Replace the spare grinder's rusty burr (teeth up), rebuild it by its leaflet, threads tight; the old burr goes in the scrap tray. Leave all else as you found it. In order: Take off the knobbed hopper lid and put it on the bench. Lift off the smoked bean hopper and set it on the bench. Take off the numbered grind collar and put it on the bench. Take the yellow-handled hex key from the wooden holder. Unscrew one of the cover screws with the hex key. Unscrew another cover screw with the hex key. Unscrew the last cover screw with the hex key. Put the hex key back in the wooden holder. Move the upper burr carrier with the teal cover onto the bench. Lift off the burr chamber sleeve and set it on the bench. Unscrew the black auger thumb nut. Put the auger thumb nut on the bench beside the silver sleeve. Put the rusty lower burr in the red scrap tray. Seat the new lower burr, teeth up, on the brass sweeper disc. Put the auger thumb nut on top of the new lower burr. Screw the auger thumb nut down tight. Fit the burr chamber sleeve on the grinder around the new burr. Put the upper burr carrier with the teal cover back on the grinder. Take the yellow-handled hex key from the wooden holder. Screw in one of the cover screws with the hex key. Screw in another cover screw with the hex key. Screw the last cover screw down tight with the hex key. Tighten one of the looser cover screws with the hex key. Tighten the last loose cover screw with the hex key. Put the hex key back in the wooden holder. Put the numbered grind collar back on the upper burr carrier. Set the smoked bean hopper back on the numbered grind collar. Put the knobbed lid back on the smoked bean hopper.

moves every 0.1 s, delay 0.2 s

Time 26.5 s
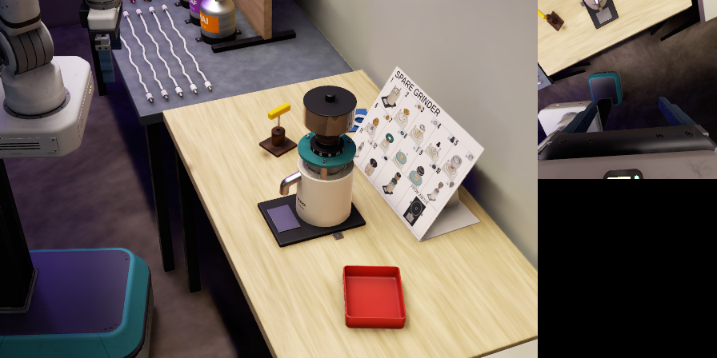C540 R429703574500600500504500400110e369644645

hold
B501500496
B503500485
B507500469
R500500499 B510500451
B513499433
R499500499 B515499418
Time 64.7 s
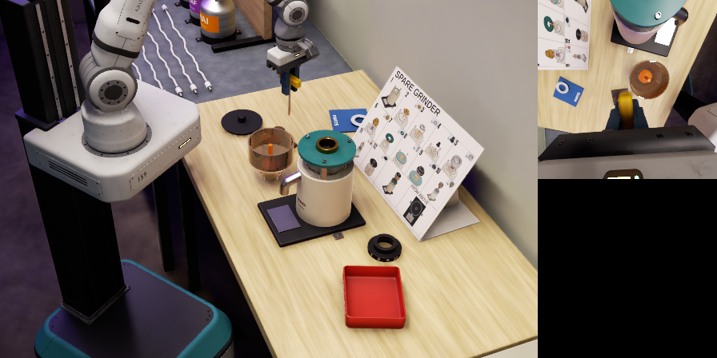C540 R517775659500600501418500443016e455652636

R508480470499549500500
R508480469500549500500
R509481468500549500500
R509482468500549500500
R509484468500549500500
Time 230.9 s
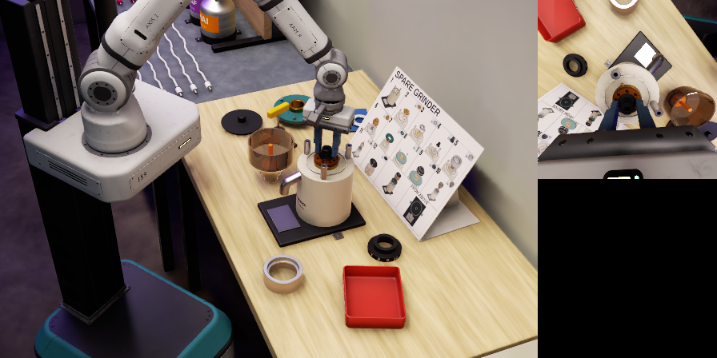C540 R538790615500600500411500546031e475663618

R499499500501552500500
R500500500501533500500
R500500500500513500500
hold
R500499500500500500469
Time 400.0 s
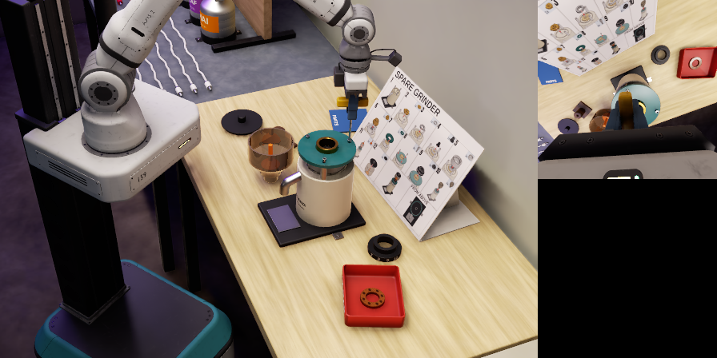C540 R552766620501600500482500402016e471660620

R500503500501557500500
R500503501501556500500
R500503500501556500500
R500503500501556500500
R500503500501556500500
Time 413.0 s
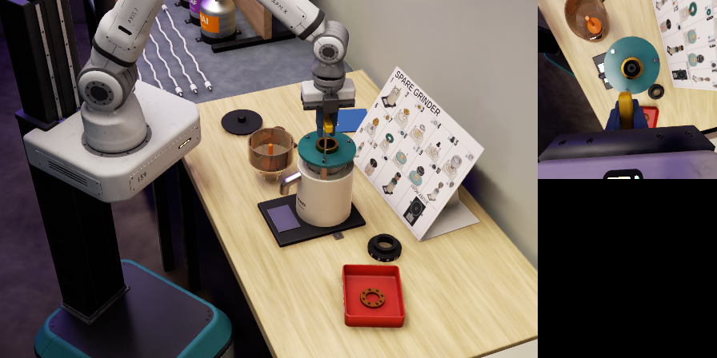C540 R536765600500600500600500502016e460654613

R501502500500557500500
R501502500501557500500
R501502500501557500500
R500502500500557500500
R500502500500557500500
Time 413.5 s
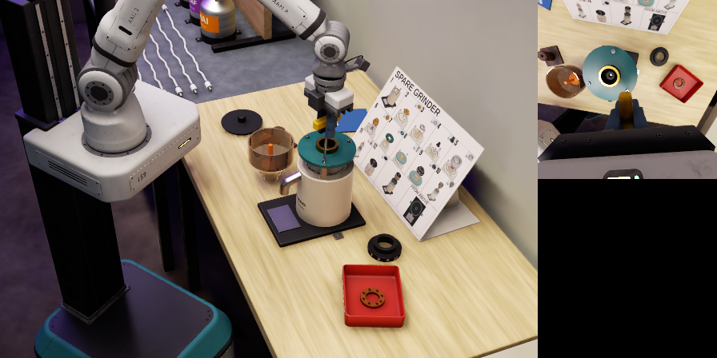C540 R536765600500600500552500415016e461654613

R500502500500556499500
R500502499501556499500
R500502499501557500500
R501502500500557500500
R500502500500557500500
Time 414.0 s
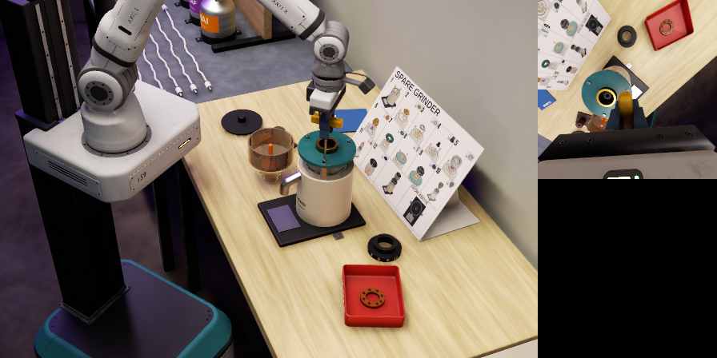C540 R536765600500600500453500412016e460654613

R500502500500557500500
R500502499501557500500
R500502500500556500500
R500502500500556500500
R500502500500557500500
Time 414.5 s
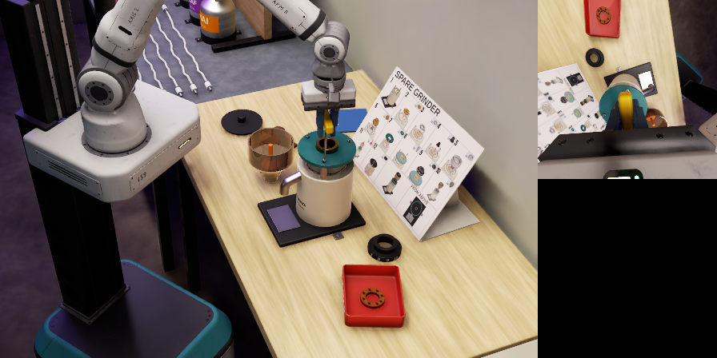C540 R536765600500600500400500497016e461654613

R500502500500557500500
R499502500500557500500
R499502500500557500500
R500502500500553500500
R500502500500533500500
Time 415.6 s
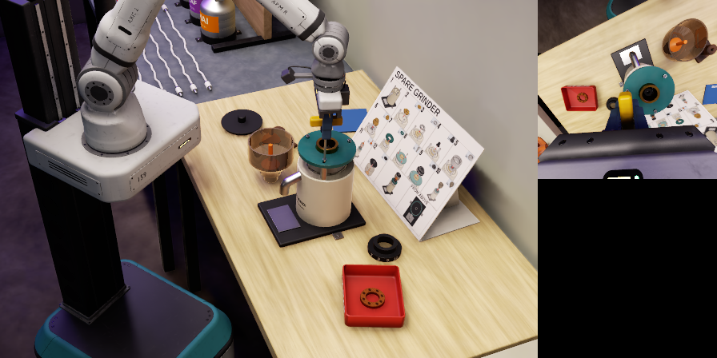C540 R536765600500600500494500600016e460654613

R500497500500457500500
R500499500500447500500
R500500500500445500500
R500500500500445500500
R500500500500445500500
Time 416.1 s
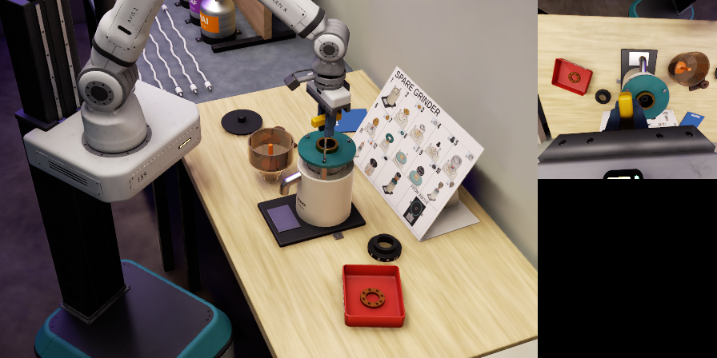C540 R536764600500600500445499584016e460654613

R501500500500445500500
R500500500500445500500
R500500500500445500500
R500499500500445499500
R501499500500445499500
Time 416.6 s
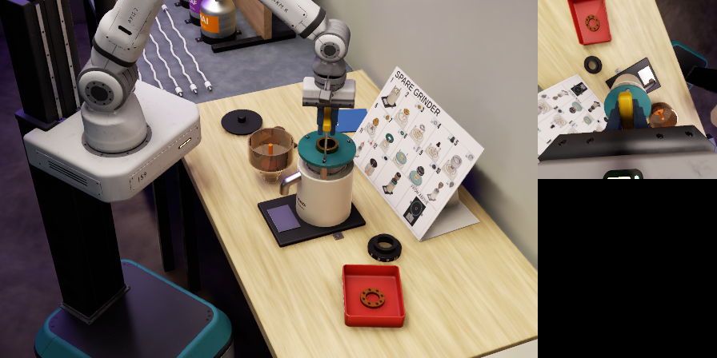C540 R536764600499600501401500487016e460654613

R500500500499445500500
R500500500499445500500
R500500501500445500500
R500500500500445500500
R500500500499444500500
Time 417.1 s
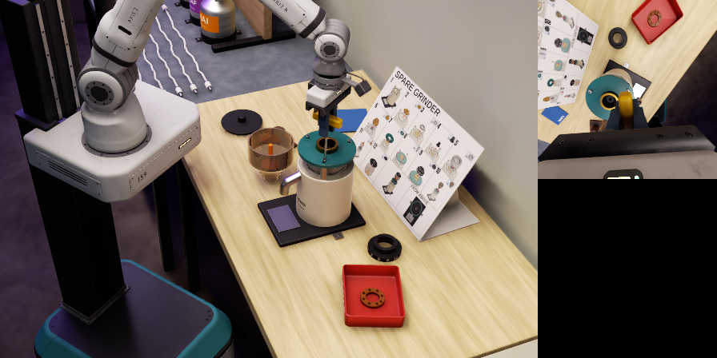C540 R536764600500600500450500413016e460654613

R500500501499444500500
R500499501500445500500
R499499500500445500500
R499500500500445500500
R499500501500445500500
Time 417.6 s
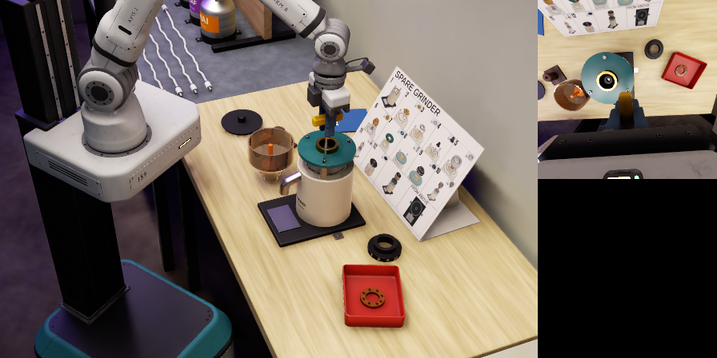C540 R536764601500600500557500418016e460654613

R500500501499445500500
R500500500499445500500
R499499500500445500500
R499499499500445500500
R499500499500449500500
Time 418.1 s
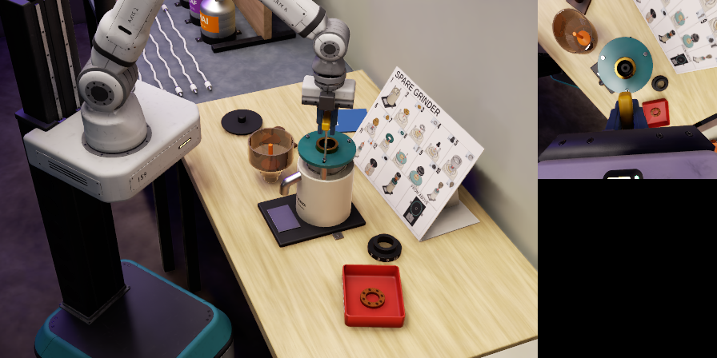C540 R536764601500600500600500495016e460654613

R500504500500467500500
R500507501500491500500
R500505500500521500500
R500502500501543500500
R500502500501553500500
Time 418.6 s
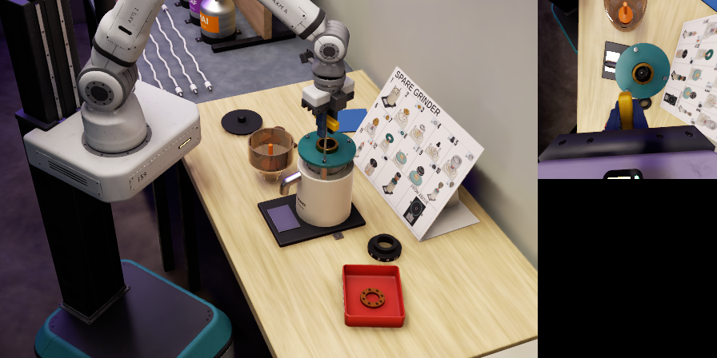C540 R536765601500600500581500559016e460654613

R501502501500556500500
R501502501500557500500
R501502500500556500500
R501502500501556500500
R501502500501556500500
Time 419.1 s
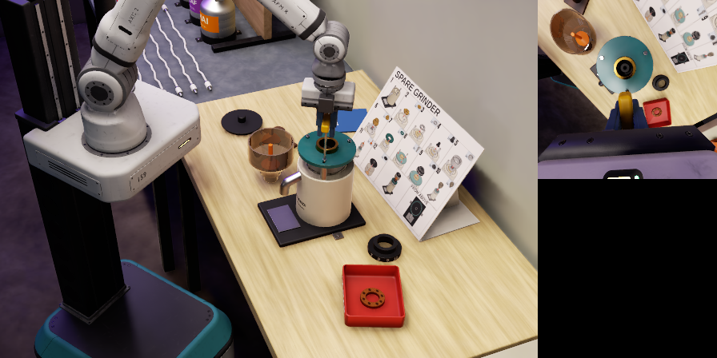C540 R536765601500600500596500473016e461654613

R500502500501556499500
R500502500500556499500
R501502500500557500500
R501502500501557500500
R500502500501556500500
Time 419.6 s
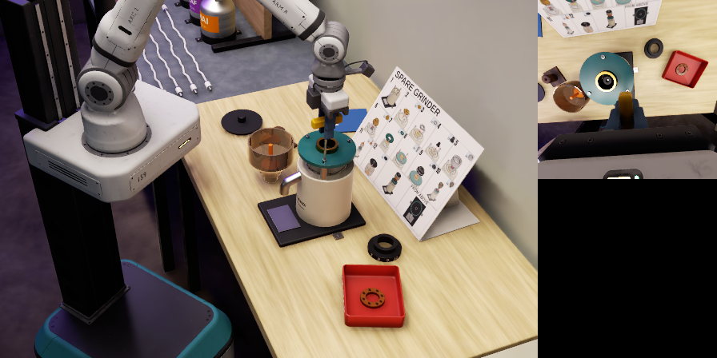C540 R536765600500600500528500404016e460654613

R500502500501556499500
R500502500500556500500
R500502500501556500500
R500501500501556500500
R500501500501557500500
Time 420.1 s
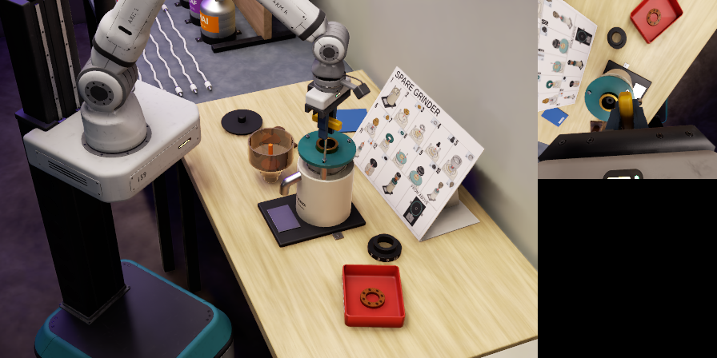C540 R536765600500600500432500426016e461654613

R500501500500557500500
R500501500500556500500
R500501500500556500500
R500501500500556500500
R499501500500556499500
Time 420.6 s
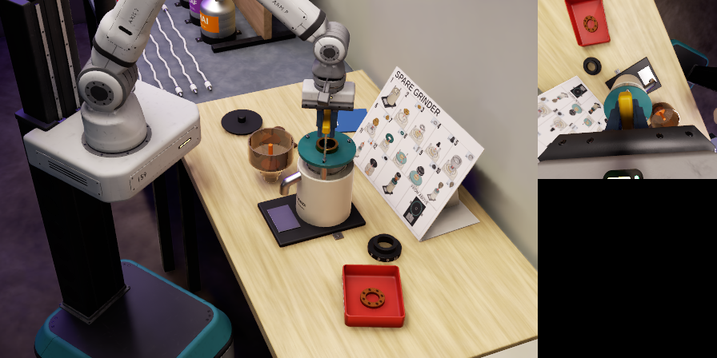C540 R536766600500600500404500530016e461654613

R499501500500556499500
R500501500500556500500
R500501500500552501500
R500501500500532500500
R500501500500512500500
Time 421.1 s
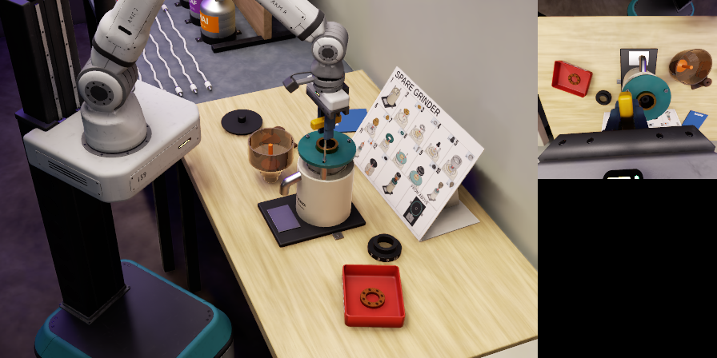C540 R536766600500600500466500594016e460654613

hold
R500501500500500500500
hold
hold
R500498500
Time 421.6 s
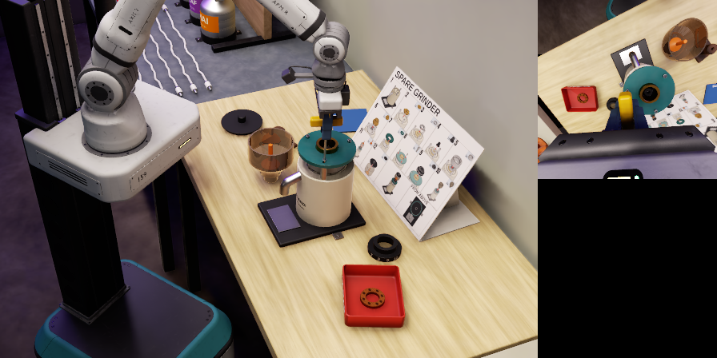C540 R536766600500600500495500600016e461654613

R500495500500496500500
R500494500500477500500
R500497500500457500500
R500499500500447500500
R500500500500445500500
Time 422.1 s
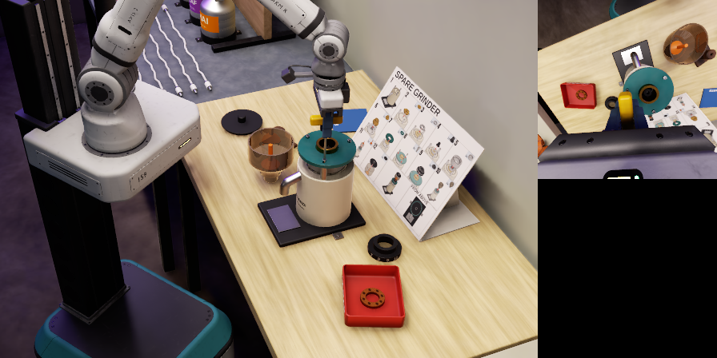C540 R536764600500600500481500598016e460654613

R500500500500445500500
R500500500500445500500
R501500499500445500500
R500500499500445500500
R500500500500445500500
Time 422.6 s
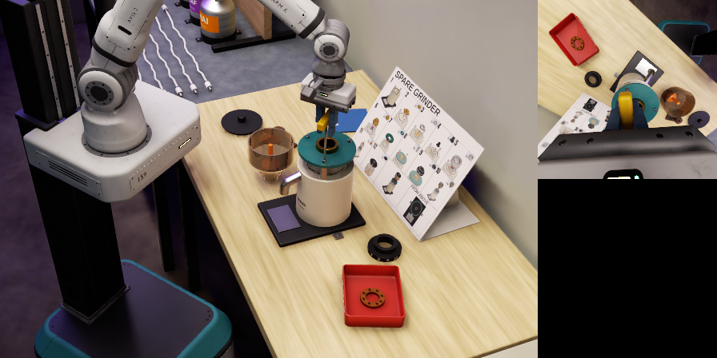C540 R536764600500600500407500537016e460654613

R500499501499445500500
R501499501499445500500
R500500500500445500500
R500500500500444500500
R500500500500444500500
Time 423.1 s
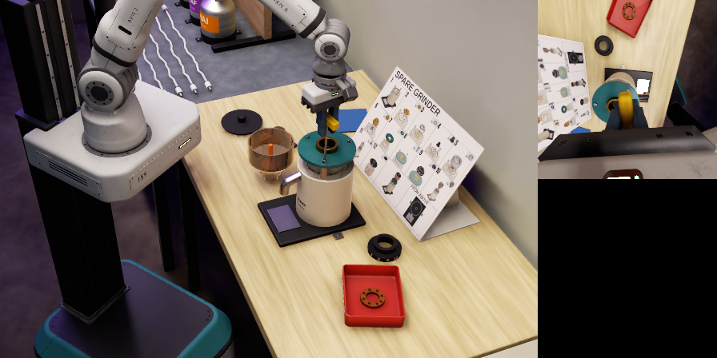C540 R536764600500600500420500440016e460654613

R500499501500445500500
R500500501500445500500
R500500500500445500500
R499500500500445500500
R500499500500445500500
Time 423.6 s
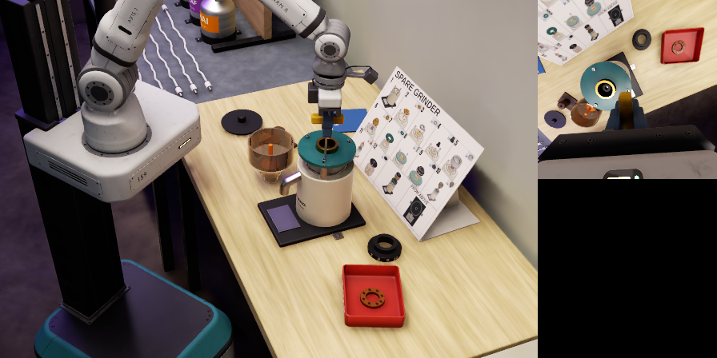C540 R536764601500600500520500402016e460654613

R500499501499445500500
R499500501499445500500
R499500501500445500500
R499500500500445500500
R500500499500445500500
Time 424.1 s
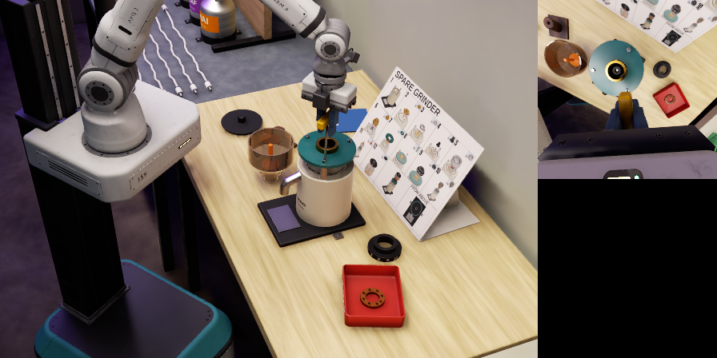C540 R536764601500600500594500465016e460654613

R500500500500445500500
R499500500500448500500
R499503500500467499500
R500506500500492499500
R500505500500521500500
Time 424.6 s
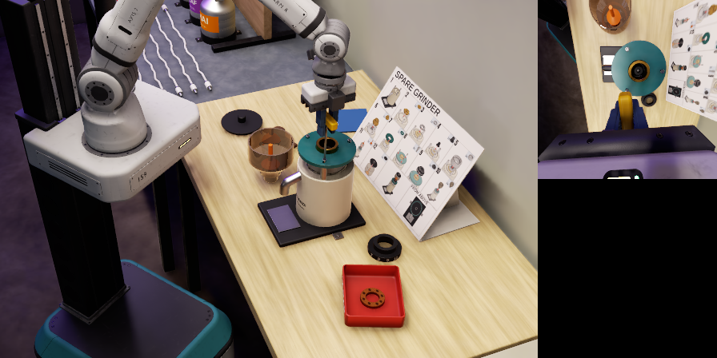C540 R536764601500600500586500552016e460654613

R501503501501543500500
R501502500501553500500
R501502500501555500500
R501502501501556500500
R501502501500556500500
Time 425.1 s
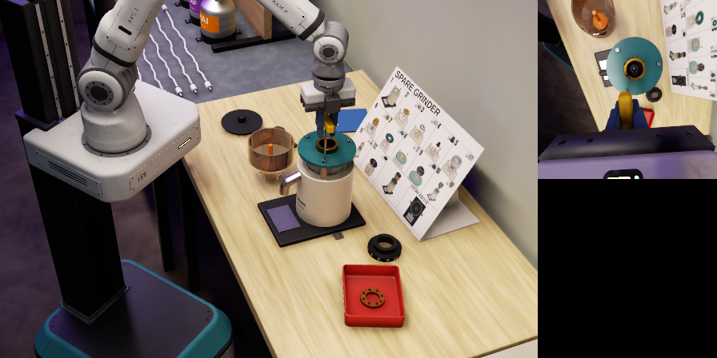C540 R536766601500600500599500513016e461654613

R501502501500556500500
R501502500501556500500
R500502500501556499500
R500502500501556499500
R501502500501556500500
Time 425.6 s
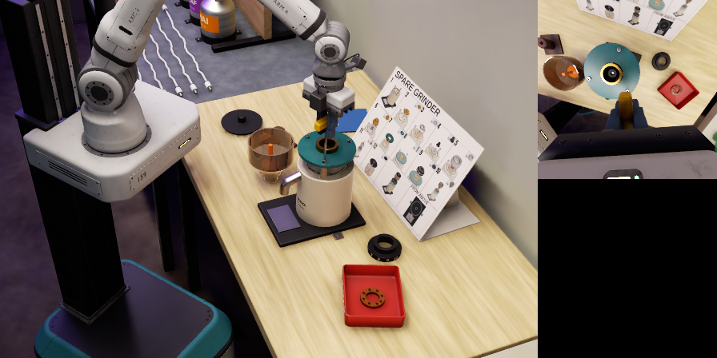C540 R536766601500600500563500423016e461654613

R501502500501556500500
R501501500501556500500
R500501500500556500500
R500501500500557500500
R500501500500556499500
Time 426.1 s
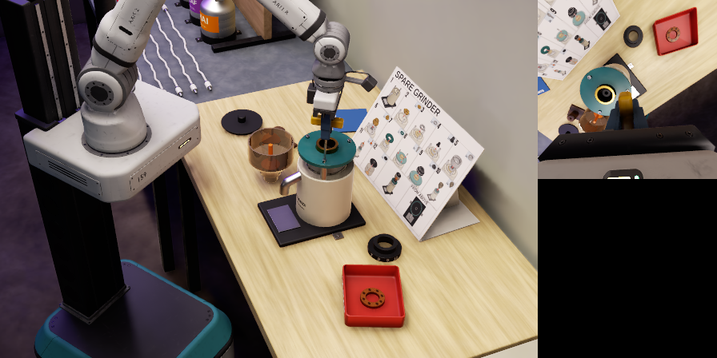C540 R536766600500600500458500409016e461654613

R500501500501556499500
R500501500501556500500
R500501500501556500500
R500501500500556500500
R500501500500556500500
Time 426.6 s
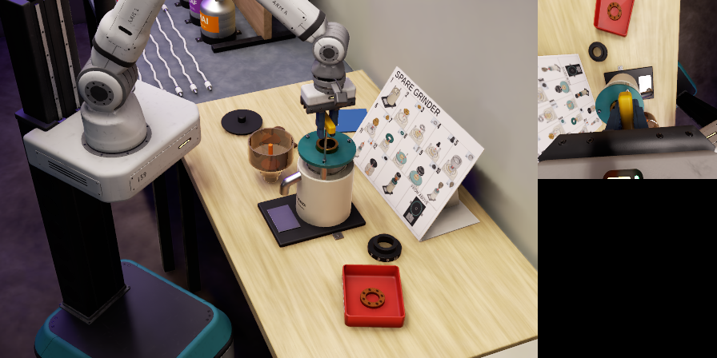C540 R536766600500600500402500479016e461654613

R500501500500556500500
R500501500500556500500
R500501500500555500500
R500501501500555500500
R499501501500552500500
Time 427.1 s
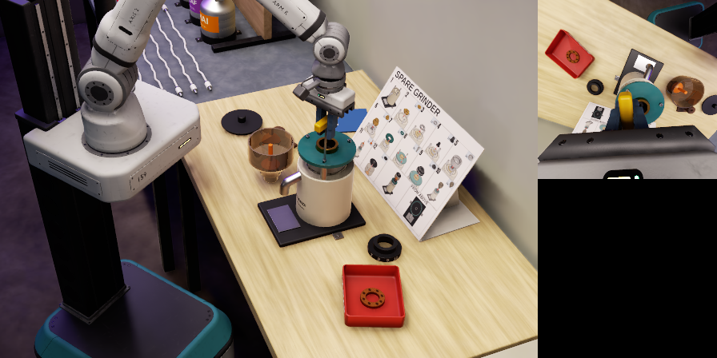C540 R536766600500600500439500579016e461654613

R499501500500533499500
R500501500500513500500
R500501500
hold
hold
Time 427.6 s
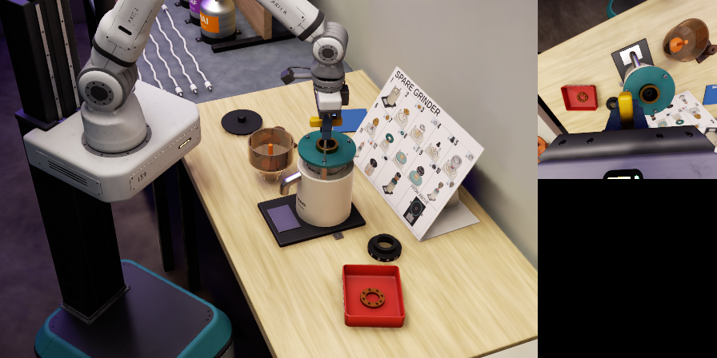C540 R536766600500600500494500600016e461654613

R500498500
R500495500500496500500
R500494500500477500500
R500497500500457500500
R500499500500447500500
R500500500500445500500
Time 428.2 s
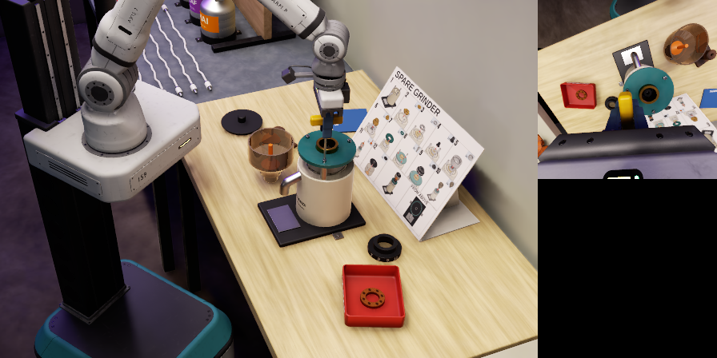C540 R536764600500600500481500598016e460654613

R500500499500445500500
R500500499500445500500
R501500500500445500500
R500500500500445500500
R500500500500445500500
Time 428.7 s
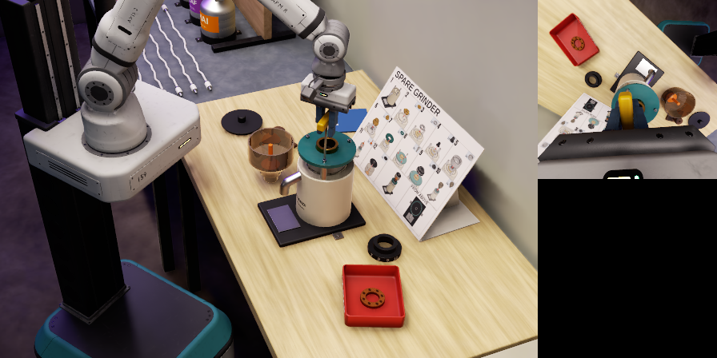C540 R536764600500600500404500527016e460654613

R500499500500445500500
R500499501500445500500
R500500501500445500500
R500500500499445500500
R500500500499445500500
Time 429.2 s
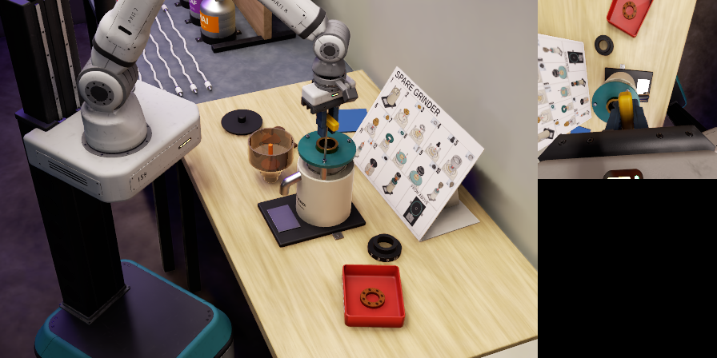C540 R536764600500600501420500440016e460654613

R500499501500445500500
R500500501500445500500
R500500500500445500500
R500500500500444500500
R500499500500444500500
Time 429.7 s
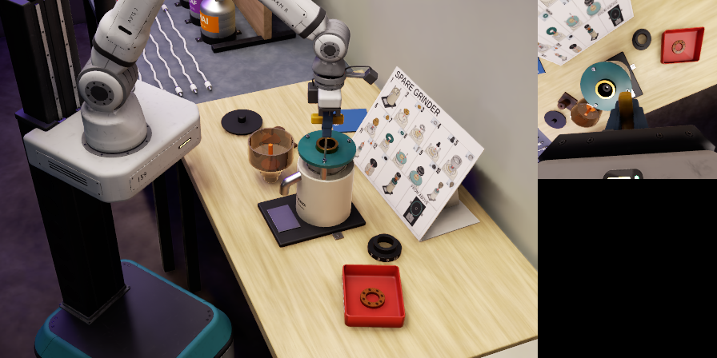C540 R536764601500600500509500400016e460654613

R499500500500445500500
R499500501499445500500
R500500501499445499500
R500499500500445500500
R499499499500445500500
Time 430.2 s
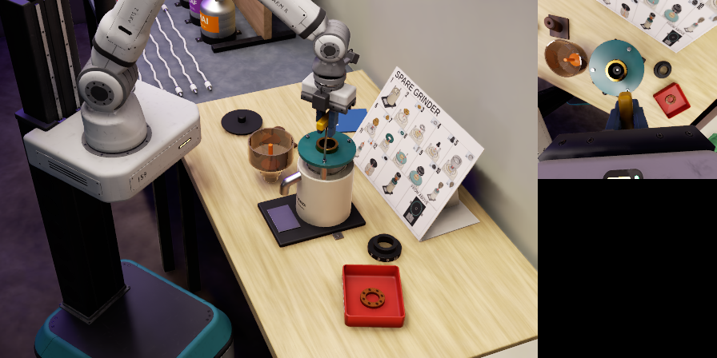C540 R536764601500600500594500465016e460654613

R499500500500445500500
R499501500500449500500
R500504500500467500500
R500506500500491500500
R500505500500521500500
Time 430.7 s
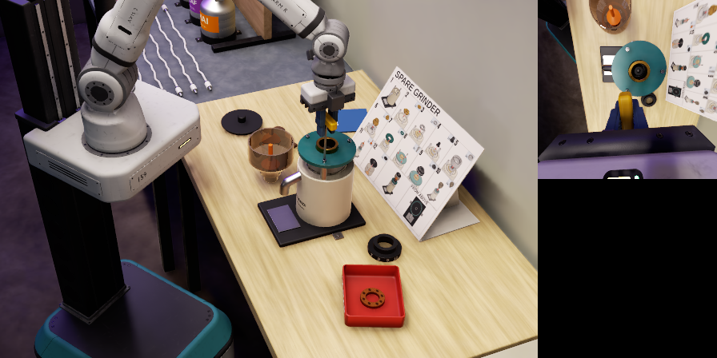C540 R536764601500600500586500552016e460654613

R500502501500543500500
R500502501500553500500
R500502500501556500500
R500502500501557500500
R501502500501556500500
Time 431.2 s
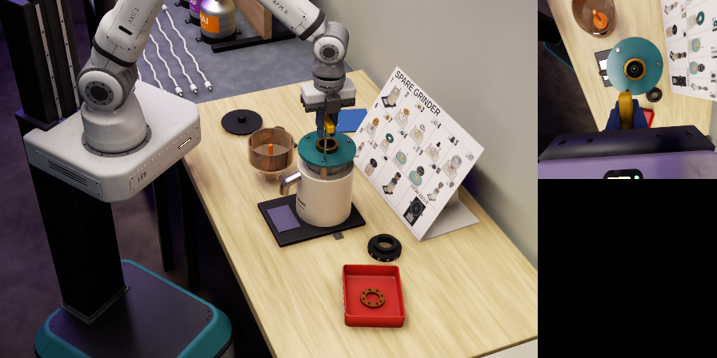C540 R536766601500600500599500514016e461654613

R501502500500556500500
R501502500500556500500
R500502500501556500500
R500502500501556500500
R500502500500557500500
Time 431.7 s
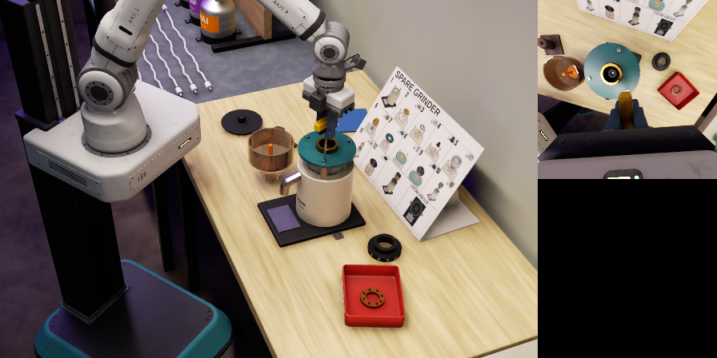C540 R536766601500600500555500417016e461654613

R500502500500557500500
R500502500501556500500
R500502500501556500500
R500502500500556500500
R500501500500556500500
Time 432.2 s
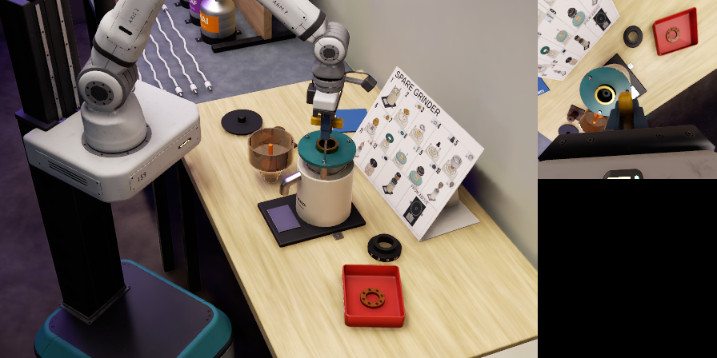C540 R536766600500600500467500406016e461654613

R500501500501556500500
R500501500501557500500
R500501500500557500500
R500501500500556500500
R499501500500556499500
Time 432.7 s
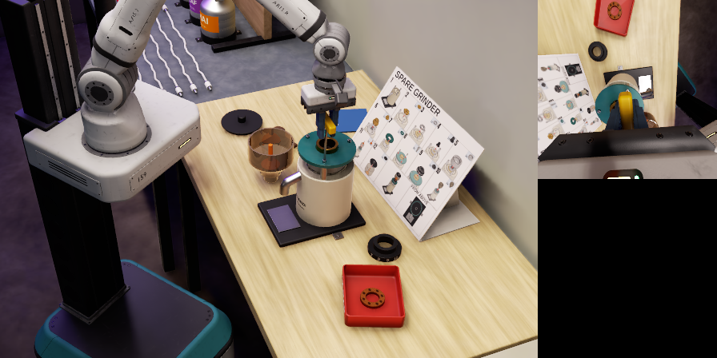C540 R536766600500600500401500489016e461654613

R499501500500556499500
R500501500500556500500
R500501500501556500500
R500501500500556500500
R500501501500552500500
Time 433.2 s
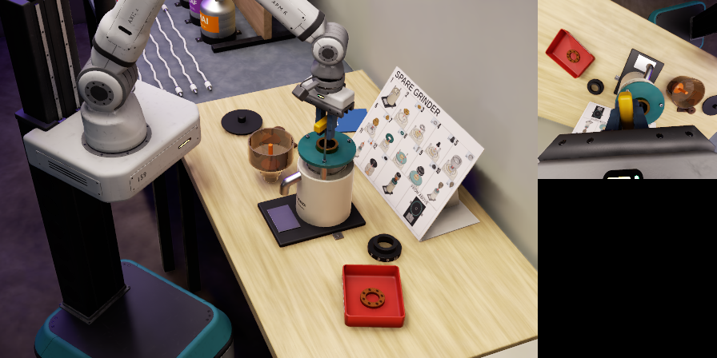C540 R536766600500600500431500572016e461654613

R500501501500532500500
R500501500500512500500
hold
hold
R500497500
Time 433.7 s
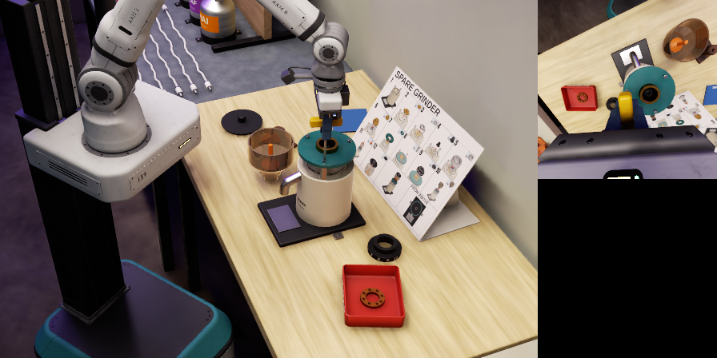C540 R536766600500600500494500600016e461654613

R500495500500496500500
R500495500500477500500
R500497500500457500500
R500499500500447500500
R500500500500445500500
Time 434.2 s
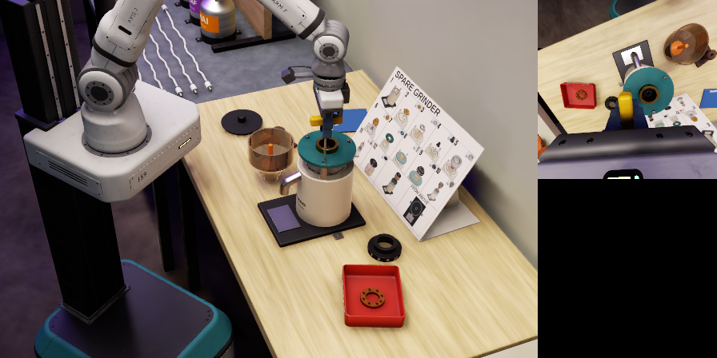C540 R536765600500600500481500598016e460654613

R500500500500445500500
R500500499500445500500
R500500499500445500500
R500500500500445500500
R501500500500445500500
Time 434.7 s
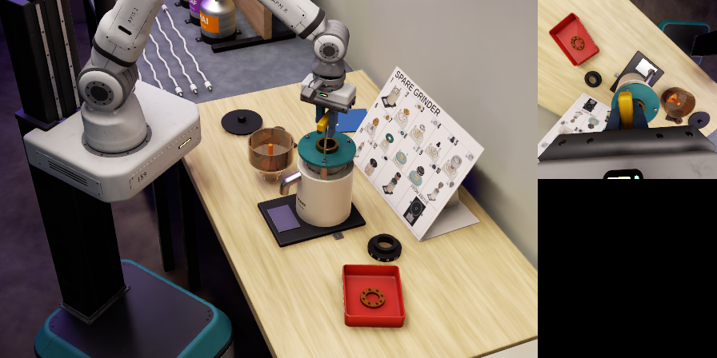C540 R536764600500600500407500537016e460654613

R501499500500445500500
R500499500500445500500
R500500501499445500500
R500500501499445500500
R500500501500445500500
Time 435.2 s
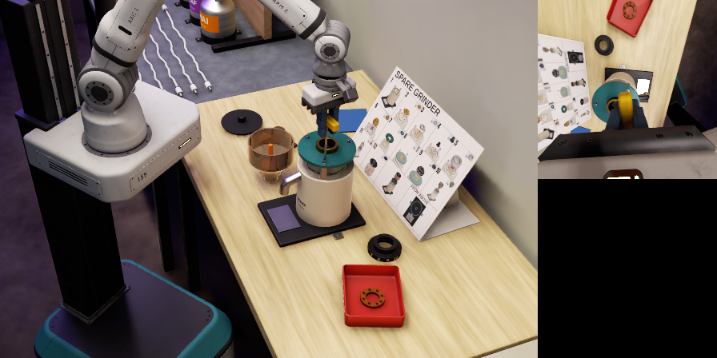C540 R536764600500600500426500432016e460654613

R500499500500445500500
R500499500500445500500
R500500501500444500500
R500500501500444500500
R499500500500445500500
